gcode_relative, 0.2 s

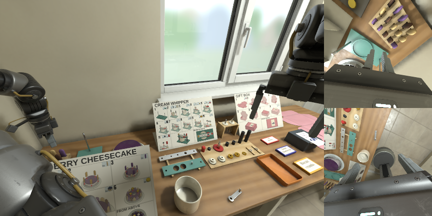R 527 1 1168, 0 0 -100, 0 -100 0, 110. L 139 738 931, 0 -1 -100, 16 99 -1, 22. Base. Camera 120 59 1357, 67 57 -47, 64 -77 0

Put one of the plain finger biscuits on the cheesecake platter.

T2 G91 G1 X-31.3 Y21.4 Z-0.3 A0.2 B0.0 C-15.5 S21.5
